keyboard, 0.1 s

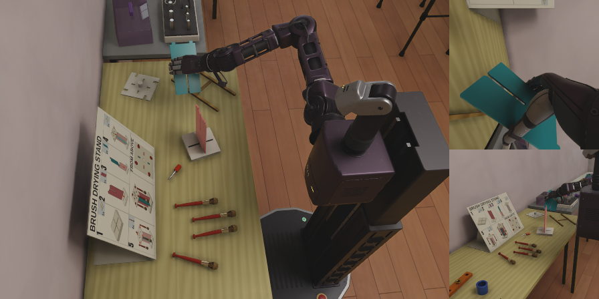R -85 1072 1016, -30 75 59, -94 -15 -29, 81, tips 12 -15 101, 18 93 103, 3 91 104, -11 93 100, -24 85 87. Base. Camera 1240, 4 84 53, 100 -5 0

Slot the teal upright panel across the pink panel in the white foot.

> x1
